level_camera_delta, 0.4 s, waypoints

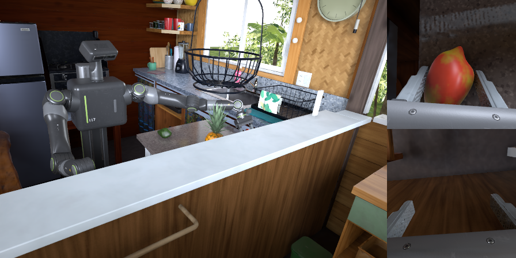R -387 747 847, 0 100 0, 81 0 58, 110. L 394 648 1492, 39 82 -43, -88 19 -44, 66. Camera 1527, 2 39 92, 100 -6 0

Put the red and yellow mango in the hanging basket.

R500500499500500500500 L497475503499500500493
